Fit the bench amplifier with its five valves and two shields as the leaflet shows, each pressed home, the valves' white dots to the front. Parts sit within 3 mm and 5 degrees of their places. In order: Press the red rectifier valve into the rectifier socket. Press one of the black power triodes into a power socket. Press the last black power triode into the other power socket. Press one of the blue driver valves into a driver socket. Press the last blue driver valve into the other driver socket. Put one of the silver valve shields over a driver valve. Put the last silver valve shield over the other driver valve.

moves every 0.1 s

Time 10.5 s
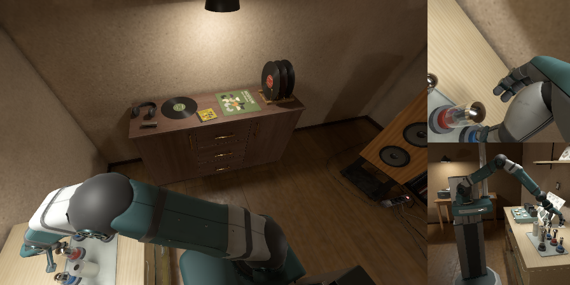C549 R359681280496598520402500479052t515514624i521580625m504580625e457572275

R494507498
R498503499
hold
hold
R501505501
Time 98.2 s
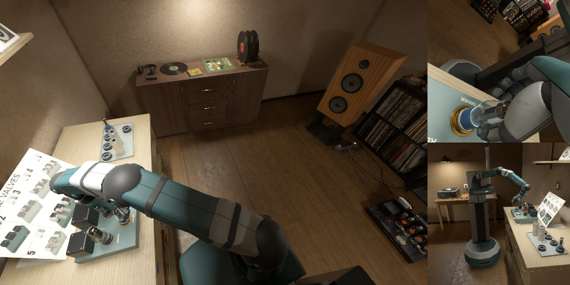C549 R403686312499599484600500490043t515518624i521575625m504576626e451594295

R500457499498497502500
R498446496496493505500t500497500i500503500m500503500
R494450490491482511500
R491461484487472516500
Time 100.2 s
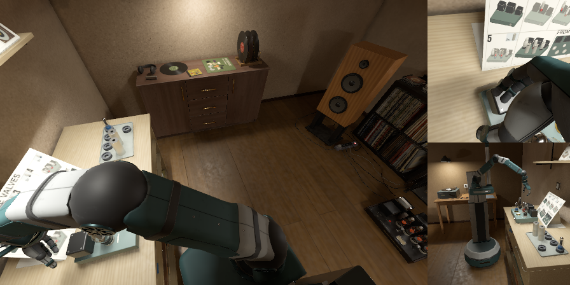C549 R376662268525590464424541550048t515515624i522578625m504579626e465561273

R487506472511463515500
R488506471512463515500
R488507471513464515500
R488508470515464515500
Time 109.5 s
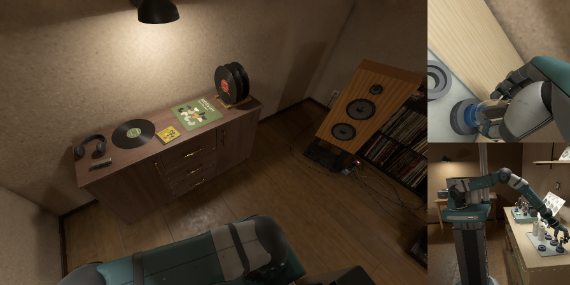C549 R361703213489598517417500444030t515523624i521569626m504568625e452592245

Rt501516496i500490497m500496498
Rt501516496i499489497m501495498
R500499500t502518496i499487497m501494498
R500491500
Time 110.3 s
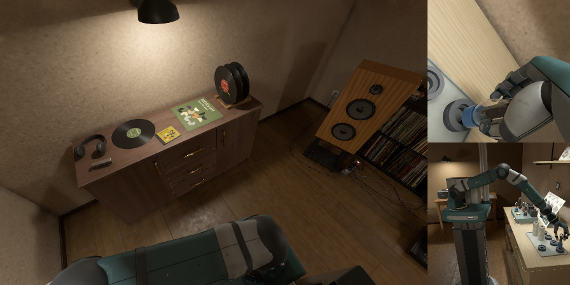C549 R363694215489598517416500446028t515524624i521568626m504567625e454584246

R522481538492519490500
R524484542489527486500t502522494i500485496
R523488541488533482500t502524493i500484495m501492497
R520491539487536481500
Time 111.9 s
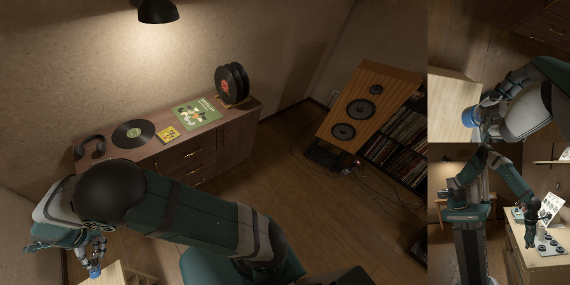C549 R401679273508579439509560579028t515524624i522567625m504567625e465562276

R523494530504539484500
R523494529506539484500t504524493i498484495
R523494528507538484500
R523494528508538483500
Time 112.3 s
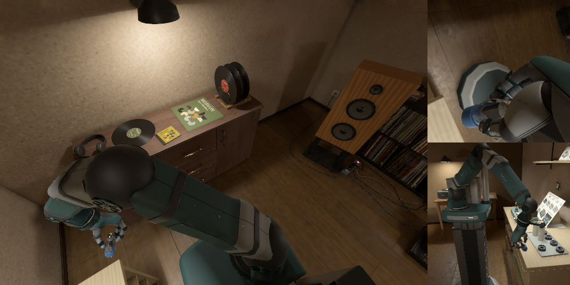C549 R410677286492584446563546562028t516524624i521568625m504567625e466561282

R522494528510538482500
R522493527511537482500
R523493529512536481500
R526492535512535482500
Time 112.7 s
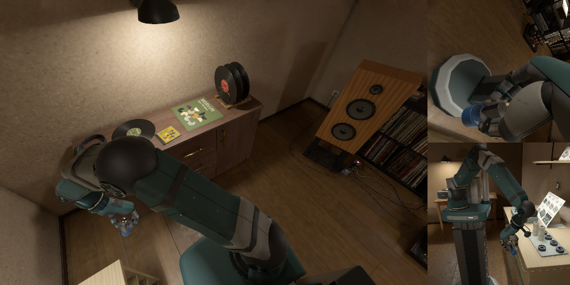C549 R420674300490594466596518521028t516524624i521568625m504566625e466563289

R528492539511533484500
R527492536507525488500
R520494527503515494500t501524492
R510497514501507498500
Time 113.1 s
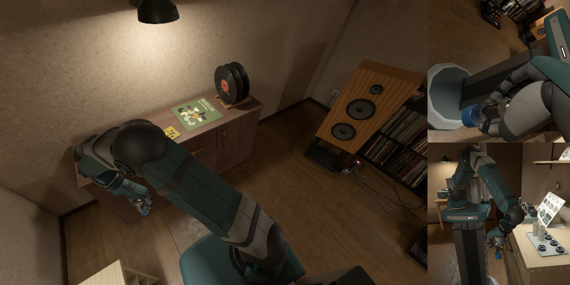C549 R431671316496598479599501485028t516524624i521568625m504566625e468564298

R503499503
hold
R499500498500500499500
hold
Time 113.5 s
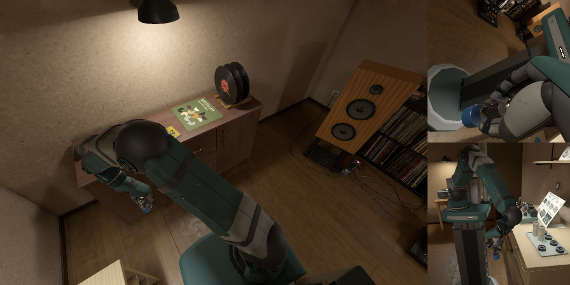C549 R432671317497598479599500483028t516524624i521568625m504566625e469564299

R500500500
hold
B496500501
B489500502
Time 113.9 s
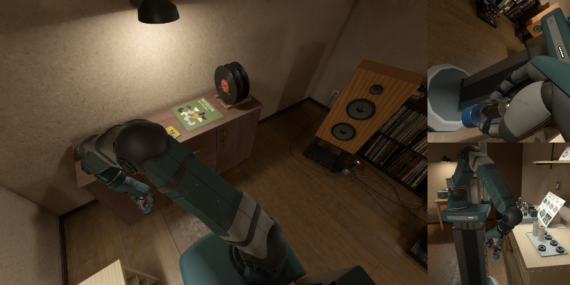C549 R432671316497598479599499483028t516524624i521568625m504566625e469564298

B481500503
B473500505
B466500506
B459500507
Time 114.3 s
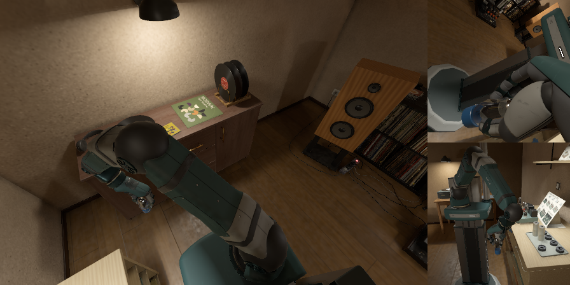C549 R432671316497598479599499483028t516524624i521568625m504566625e469564298

B453500508
B447499509
B442499510
B438499510
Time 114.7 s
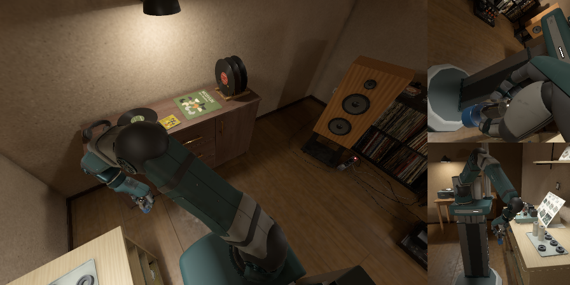C549 R432671316497598479599499483028t516524624i521568625m504566625e469564298

B434499510
Rt500524493 B431499511
B429499510
B428499511
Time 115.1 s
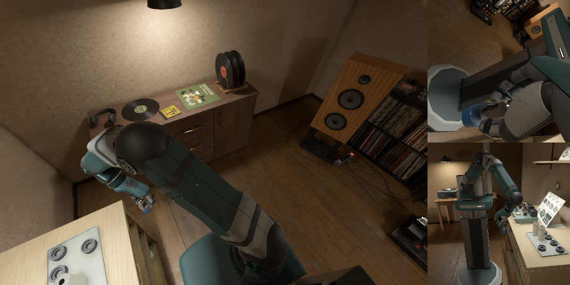C549 R432671317497598479599499483028t515524624i521568625m504567625e469564299

B428499511
B429499511
B431499511
B433500510
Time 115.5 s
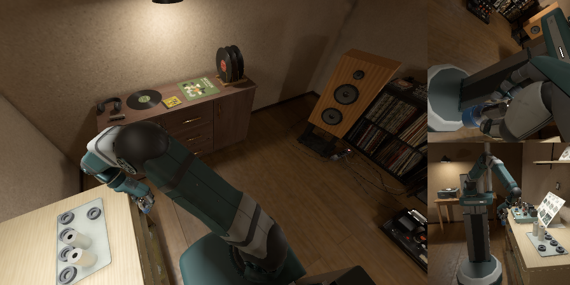C549 R432671317497598479599500483028t514524624i521567625m504567625e469564299

B437500509
B441500511
Rt503524493 B446499511
B451500509
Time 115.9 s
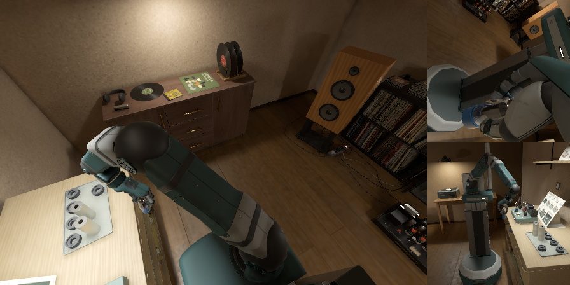C549 R432671317497598479599500483028t514524624i521567625m504567625e469564299

B458500506
B465500505
B472500505
B479500504
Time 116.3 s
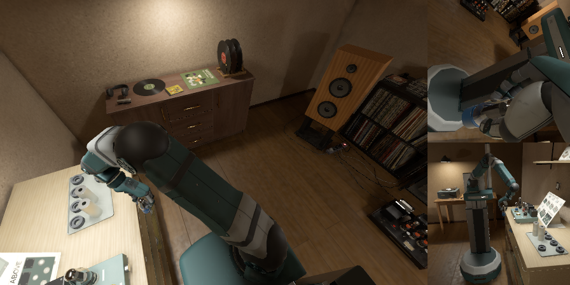C549 R432671317497598479599500483028t515524624i521567625m504567625e468564299

B487500503
B495500502
B499500508
B500500520
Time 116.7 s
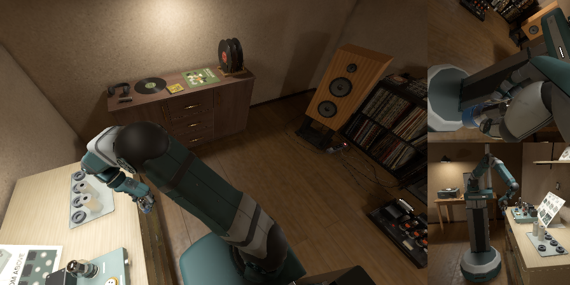C549 R432671316497598479599500483028t515524624i521567625m504567625e469564298

B500500535
R500499498 B500500549
B500500560
R499500499 B501500568
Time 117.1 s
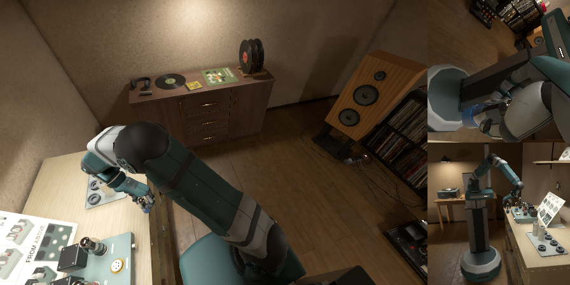C549 R432671316497598479599500484028t515524624i521567625m504567625e469564298

B501500572
R500500499 B500500574
B499500572
B500500568
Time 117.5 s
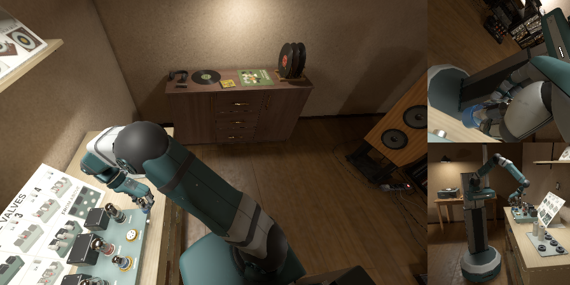C549 R432671316497598479599499484028t515524624i521567625m504567625e469564298

R500500500500500501500 B500500560
R500500501 B500500549
R501499501 B500500537
B500500523
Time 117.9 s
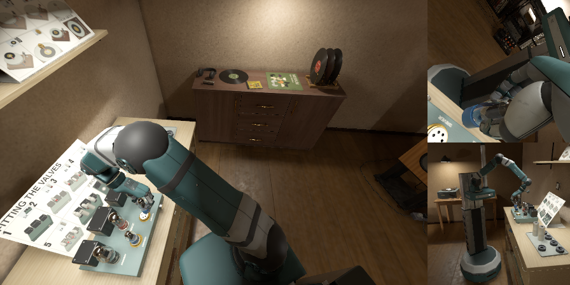C549 R432671316496598480599500484028t515524624i521567625m504567625e469564299

R501500502 B500500509
hold
R501500502
hold
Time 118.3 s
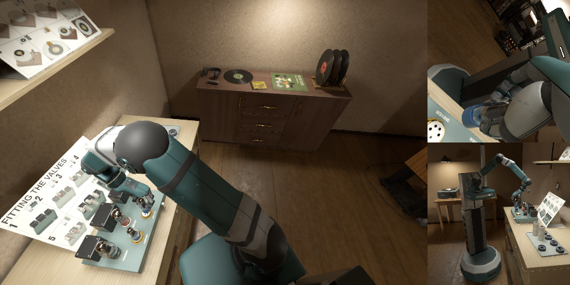C549 R432671316496598479599500484028t515524624i521567625m504567625e469564298

hold
R499501501
R493507503
R487513506
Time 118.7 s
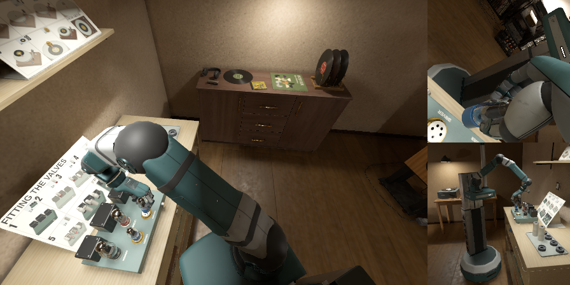C549 R431672317496598479599500484028t515524624i521567625m504567625e468566299

R485514506
R488511505
R493507503t504524493
R496504502
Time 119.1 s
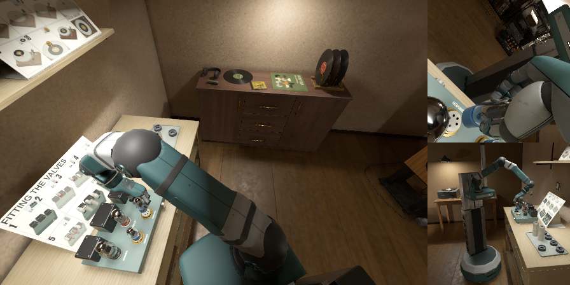C549 R426677319497598479599500484028t515524624i521567625m504567625e464572301

R498502501
hold
R500500500
hold
hold
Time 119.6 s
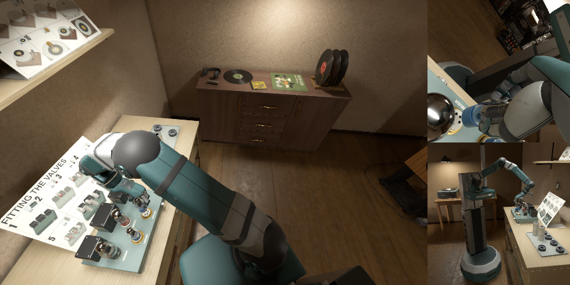C549 R425677320496598479599500484028t516524624i521568625m504566625e463573301

R500503500501501500500
R500507500501502499500
R500511500501502499500
R499513500
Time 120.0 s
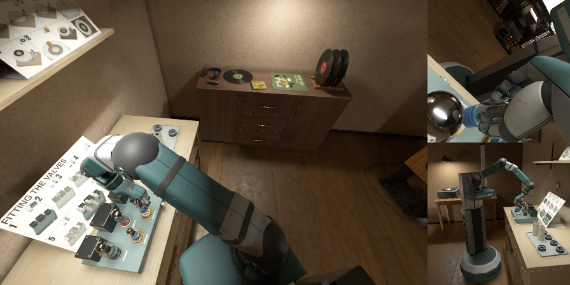C549 R425681320497598481598499482028t516524624i521568625m504566625e462575301

R500512500
R500508500t501524493
R500506500
R500506500
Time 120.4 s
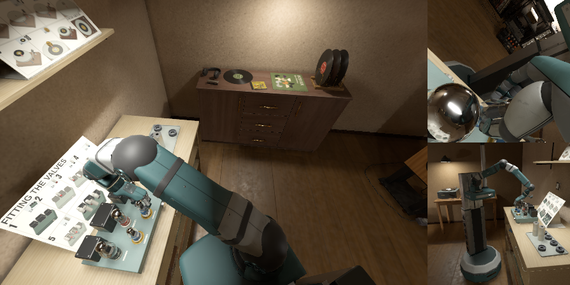C549 R425685320497598481598499482028t515524624i521567625m504567625e461577302

R501505500
R501504500
R500503500
hold
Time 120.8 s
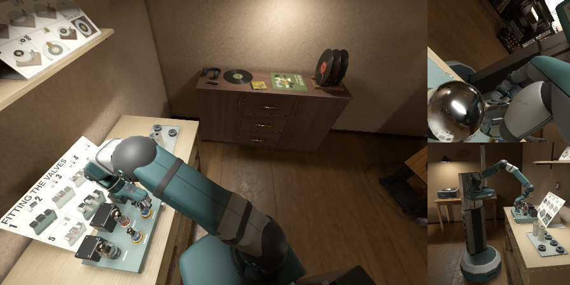C549 R425686320497598481598499482028t514524624i521567625m504567625e460578302

hold
R500505501
R500508501
R500509501
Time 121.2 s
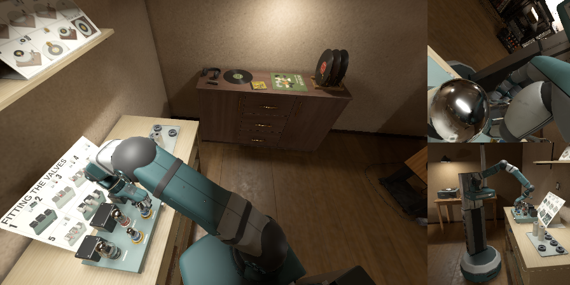C549 R425687320497598481598499482028t514524624i521567625m504567625e460579302

R500510500
R500511500
R500511500t505524493m500493498
hold
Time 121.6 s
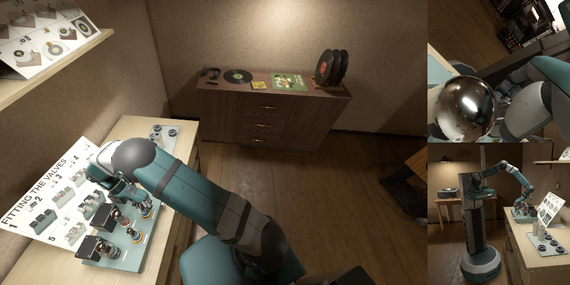C549 R425688320497598481598499482028t514524624i521568625m504567625e459580303

Rt503524493
R499505501
R499501501
R499499500
R500498500
